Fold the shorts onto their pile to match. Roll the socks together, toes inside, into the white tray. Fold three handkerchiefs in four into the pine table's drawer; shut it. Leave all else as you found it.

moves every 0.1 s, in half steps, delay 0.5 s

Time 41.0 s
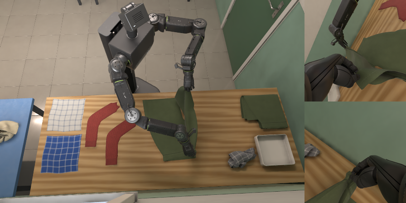C568 R567817293534594502524493403000t516542601i519552606m504543603r490542602l477543592e474774340 L561789393526596501513495599000t514460602i518449606m503451606r489457602l477456592e579752485

hold
hold
hold
hold
hold
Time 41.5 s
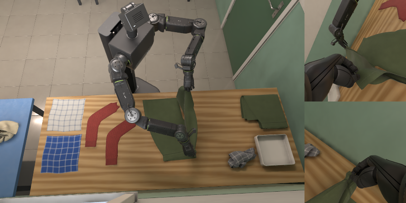C568 R567817293534594501524493403000t516542601i519552606m504543603r490542602l477543592e474774340 L561789393526596501513495599000t514460602i518449606m503451606r489457602l477456592e579752485

hold
hold
hold
hold
hold
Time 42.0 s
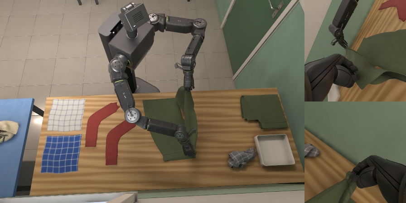C568 R567817293534594502524493403000t516542601i519552606m504543603r490542602l477543592e474774340 L561789393526596501513495599000t514460602i518449606m503451606r489457602l477456592e579752485

hold
hold
hold
hold
R499504503 L503514505
R501510502499500498500 L509528506
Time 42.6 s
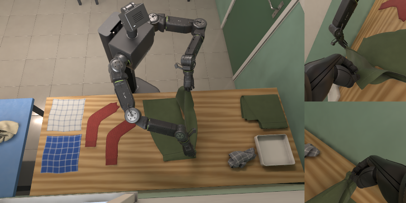C568 R567817293534594502524493403000t516542601i519552606m504543603r490542602l477543592e474774340 L561789393526596501513495599000t514460602i518449606m503451606r489457602l477456592e579752485

R502516503500498496500 L513544506501502497500
R502520503 L515552505500502496500
R499520503499498494500 L510552505500502496500
R497520502499498491500 L501550506501502494500
R488520503497496488500 L484542505501504494500
R479518501498496485500 L464536503500504493500
R468518501498496485500 L444534501500504493500
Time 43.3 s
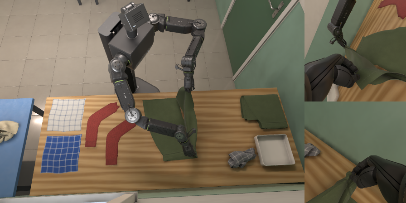C568 R568819293535594502524493403000t516542601i519552606m504543603r490542602l477543592e474775340 L563794393527596501514495599000t514460602i518449606m503451606r489457602l477456592e580754486

R463518501499496484500 L430530501500504493500
R459520502499496484500 L428530502501504494500
R462520503499496484500 L431532503501504494500
R464520503499496484500 L438534503503504493500
R466520502499498487500 L440536502503504493500e486518462
